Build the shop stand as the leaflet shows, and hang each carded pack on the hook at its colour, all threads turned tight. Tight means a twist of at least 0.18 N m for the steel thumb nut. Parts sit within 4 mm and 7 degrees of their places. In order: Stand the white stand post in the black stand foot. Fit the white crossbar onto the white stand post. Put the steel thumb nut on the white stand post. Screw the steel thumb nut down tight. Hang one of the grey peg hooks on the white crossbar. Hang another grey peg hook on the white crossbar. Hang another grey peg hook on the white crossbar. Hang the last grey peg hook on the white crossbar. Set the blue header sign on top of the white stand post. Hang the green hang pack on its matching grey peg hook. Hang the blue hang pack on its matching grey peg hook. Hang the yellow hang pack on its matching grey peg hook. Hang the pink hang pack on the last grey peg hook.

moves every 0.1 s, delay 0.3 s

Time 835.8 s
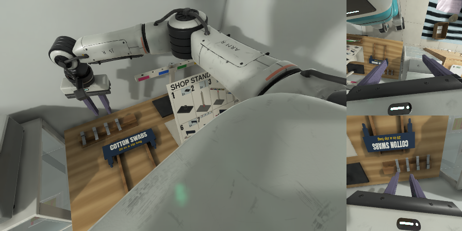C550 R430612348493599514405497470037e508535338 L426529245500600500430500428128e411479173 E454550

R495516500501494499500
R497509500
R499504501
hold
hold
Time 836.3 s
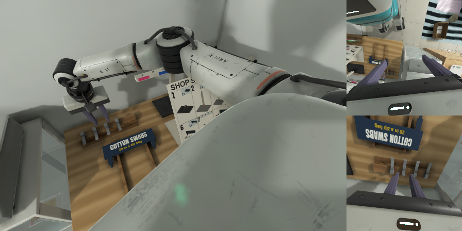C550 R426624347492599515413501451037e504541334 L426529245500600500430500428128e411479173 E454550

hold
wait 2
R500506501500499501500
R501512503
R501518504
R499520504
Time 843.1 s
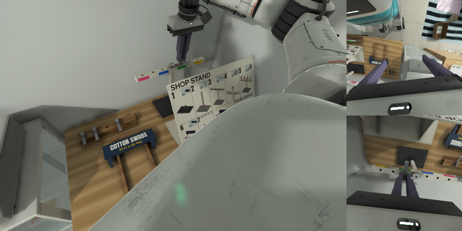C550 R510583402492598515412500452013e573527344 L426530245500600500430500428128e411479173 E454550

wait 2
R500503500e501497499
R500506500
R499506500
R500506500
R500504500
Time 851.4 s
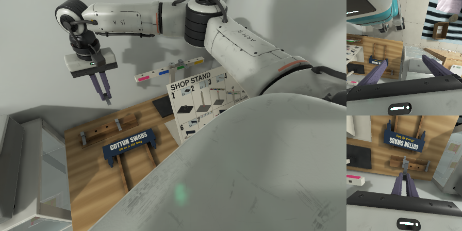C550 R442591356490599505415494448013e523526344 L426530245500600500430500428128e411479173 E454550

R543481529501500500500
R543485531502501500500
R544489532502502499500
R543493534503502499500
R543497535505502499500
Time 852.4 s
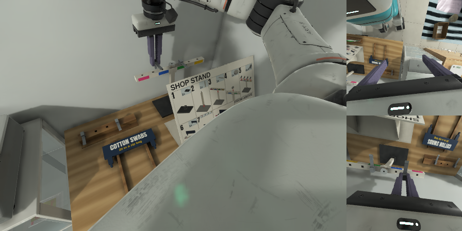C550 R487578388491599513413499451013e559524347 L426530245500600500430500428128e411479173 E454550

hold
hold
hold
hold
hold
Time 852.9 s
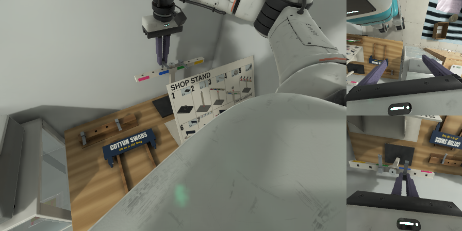C550 R490580391492598515412500452013e562524347 L426530245500600500430500428128e411479173 E454550

hold
R500501501
R500503501
R500506500
R500508500
R500508500
R500507500
R500505500
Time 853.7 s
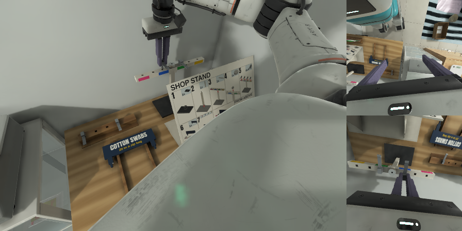C550 R490582391492599515412500452013e562525347 L426530245500600500430500428128e411479173 E454550

hold
hold
hold
R500502500
R500505500
R500507500
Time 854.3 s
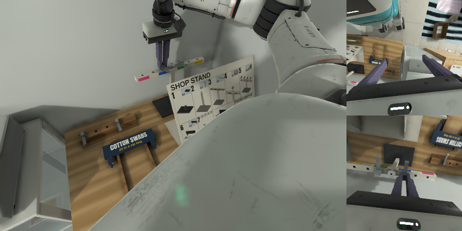C550 R490584391492599515412500452013e562525347 L426530245500600500430500428128e411479173 E454550

R500506500
R500504500
hold
hold
R500501500500500500515
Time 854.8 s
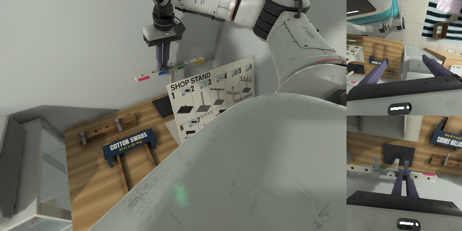C550 R490586391491598515412500452013e562526347 L426530245500600500430500428128e411479173 E454550

hold
hold
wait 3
R500496500
R500489500
R496483498499503501500
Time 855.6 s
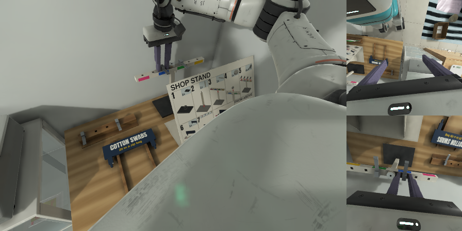C550 R490587391492598515412500452028e562526347 L426530245500600500430500428128e411479173 E454550

R491481493498509502500
R484482488497518504508
R479485483496527506500
R476490481494533507500
R475493481494536507500e486493501
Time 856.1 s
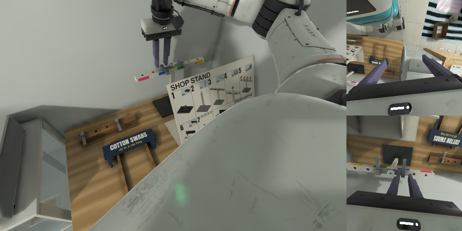C550 R487579389491599514408497461028e560524347 L426530245500600500430500428128e411479173 E454550

R474497480493537506500
R473501480493537506500
R473506480494537506500
R473509480494536505500
R473512480494536505500
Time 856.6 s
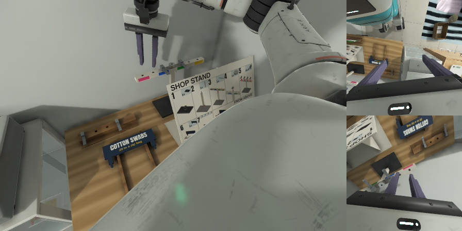C550 R474576379487599511404485524036e552522347 L426530245500600500430500428128e411479173 E454550

R473516481494536504500
R474519482494536504500
R475522483495536504500e480504499
R477526484495536504500e482503498
R478527485495536504500e482506498
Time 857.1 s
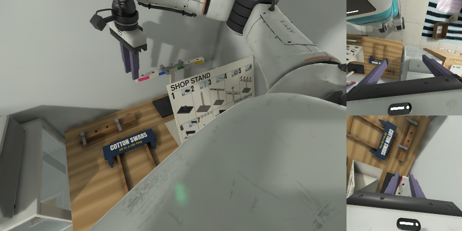C550 R459582368486599509442484580036e541524347 L426530245500600500430500428128e411479173 E454550

R480529487496536503500e480512498
R481531488496536503500e479512497
R483532489496536503500e479512496
R484531490497537503500e482514496
R486532492498537503500e480514495
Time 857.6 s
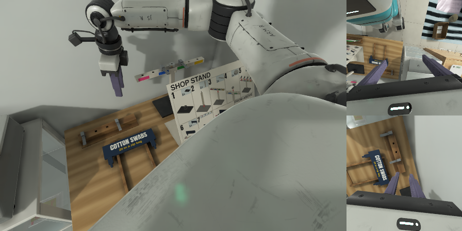C550 R447597360487599510506490599036e530528346 L426530245500600500430500428128e411479173 E454550

R487533493498537503500
R489532494498534503500
R490529495499530503500
R494525497499523502500
R496517498500514502500
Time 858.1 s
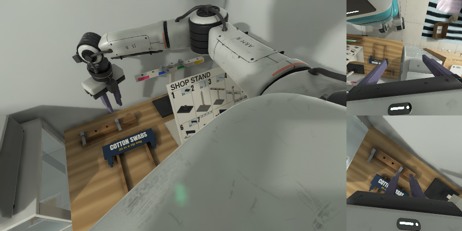C550 R439614355490599513568497573036e519535343 L426529245500600500430500428128e411479173 E454550

R498510500500507501500
hold
hold
hold
hold
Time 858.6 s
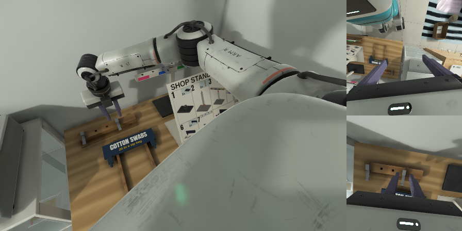C550 R437624354492599515587500549036e515539341 L426529245500600500430500428128e411479173 E454550

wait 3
R499506501
R498513502
R498519502
R498520503
R498519503
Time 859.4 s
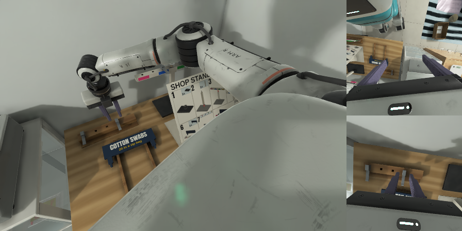C550 R437625354492599515587500549036e515541341 L426529245500600500430500428128e411479173 E454550

R498515503
R500509501
R500503500
hold
R500499500500500500464
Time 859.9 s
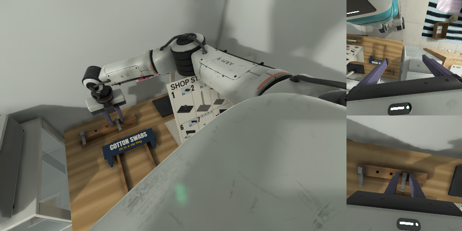C550 R436635356492599515587500549036e513546339 L426529245500600500430500428128e411479173 E454550

hold
hold
hold
hold
hold
hold
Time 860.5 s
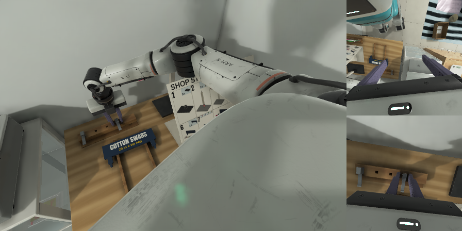C550 R436635355492599515587500549013e513545339 L426529245500600500430500428128e411479173 E454550

hold
R500493500
R500485500
R502475500
R505467500
R511457502500499501500
R519452503
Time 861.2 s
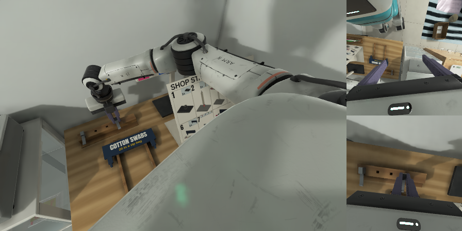C550 R436630355492599515587500549013e514542340 L426529245500600500430500428128e411479173 E454550

R526451504501500501500
R530453506501500502500
R533456509
R536459511500500501500e541479505
R539462513501499502500e543482503
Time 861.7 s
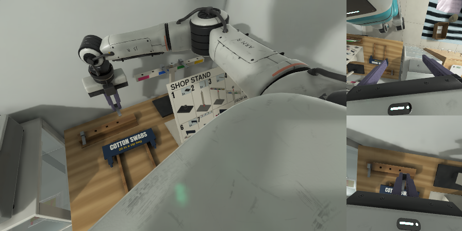C550 R445606357489598517587501550013e530530346 L426529245500600500430500428128e411479173 E454550

R541465516
R543469519500500501500
R543472522
R545476523
R545479525
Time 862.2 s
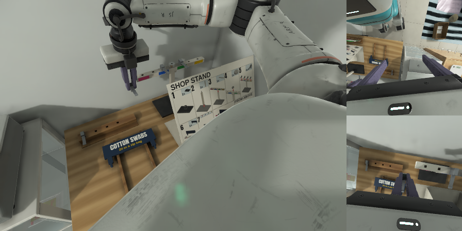C550 R466585364485597518586504551013e553523347 L426529245500600500430500428128e411479173 E454550

R546484528
R546487531
R546491533500501499500
R545495533500501498500
R544498535500501498500e515500494
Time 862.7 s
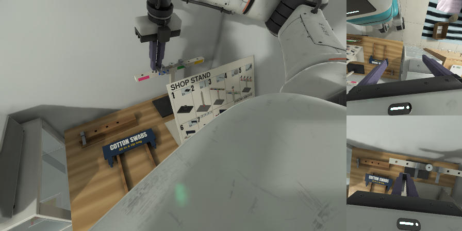C550 R490574378484597518586505551013e573524344 L426529245500600500430500428128e411479173 E454550

R543502536499501497500
R542506537499501497500
R541510538500502497500
R536512535500502497500
R529512530500501497500
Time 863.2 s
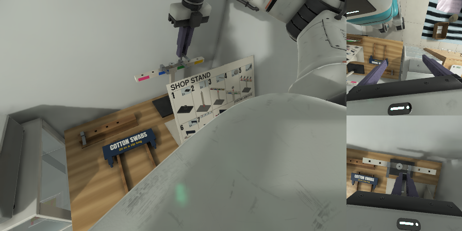C550 R514573397487598516587503550013e580525341 L426529245500600500430500428128e411479173 E454550

R519511521
R510508512
R504504505
hold
hold
